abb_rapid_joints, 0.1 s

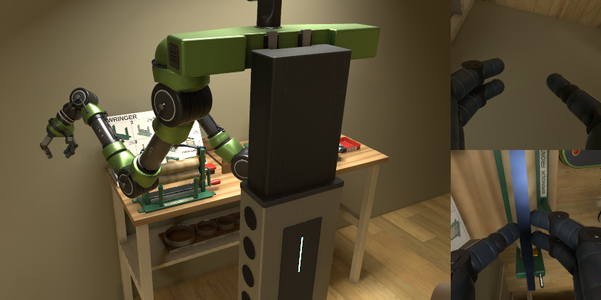R joints -41 29 112 -20 -105 -149, 496 106 235, -4 11 -99, -100 -1 3, 7, tips 0 -13 145, 12 11 146, -12 11 146. L joints 21 30 103 -42 -99 -116, 603 502 230, 30 16 -94, -16 98 11, 41, tips 0 29 146, 12 -29 147, -12 -29 147. Torso joints 611. Base. Camera -868 594 840, 81 -43 -40, -46 -89 1
T_ROB_R: MoveAbsJ [-40.7,28.6,111.7,-20.3,-105.3,-148.8], vmax, fine, tool0;
T_ROB_R: g_MoveTo 7.3;
T_ROB_R: Set_thumb [0.0,-13.4,144.5];
T_ROB_R: Set_index [11.5,11.1,146.0];
T_ROB_R: Set_middle [-11.5,10.9,146.0];
T_ROB_L: MoveAbsJ [20.8,29.9,103.3,-41.7,-99.2,-115.5], vmax, fine, tool0;
T_ROB_L: g_MoveTo 40.8;
T_ROB_L: Set_thumb [0.0,29.2,145.9];
T_ROB_L: Set_index [11.5,-28.8,146.5];
T_ROB_L: Set_middle [-11.5,-28.5,146.8];
Set_torso [611.5];
Set_base [0.0,0.0,0.0];

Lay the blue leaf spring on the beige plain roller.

T_ROB_R: MoveAbsJ [-40.7,27.8,111.5,-20.2,-104.4,-148.5], vmax, fine, tool0;
T_ROB_R: g_MoveTo 0.0;
T_ROB_R: Set_thumb [0.0,-3.7,140.3];
T_ROB_R: Set_index [11.5,3.1,143.0];
T_ROB_R: Set_middle [-11.5,3.4,142.8];
T_ROB_L: g_MoveTo 41.2;
T_ROB_L: Set_index [11.5,-28.9,146.5];
T_ROB_L: Set_middle [-11.5,-29.0,146.7];
Set_base [0.0,-0.2,0.0];
